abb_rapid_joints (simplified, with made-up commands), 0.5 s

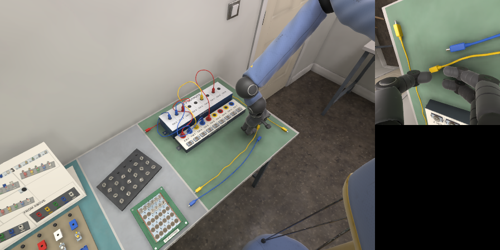R joints 51 80 -97 121 -76 -36 91, 305 -616 25, -19 -33 -93, 70 61 -36, 21, tips 0 -23 158, 15 21 160, -15 21 160. Torso joints 884. Base. Camera 494 119 921, 15 -60 -79, -98 -20 -4
MoveAbsJ [50.7,80.5,-96.7,120.7,-75.6,-35.9,91.4], v10, fine, tool0;
g_MoveTo 21.3;
Set_thumb [0.0,-22.7,158.4];
Set_index [15.2,21.3,160.5];
Set_middle [-15.2,21.0,160.0];
Set_torso [883.7];
Set_base [0.0,0.0,0.0];

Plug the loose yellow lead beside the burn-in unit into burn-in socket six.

MoveAbsJ [53.3,76.5,-99.0,120.3,-82.2,-36.4,45.3], v40, fine, tool0;
g_MoveTo 21.0;
Set_thumb [0.0,-23.2,159.2];
Set_index [15.2,21.1,160.4];
Set_middle [-15.2,20.3,159.8];
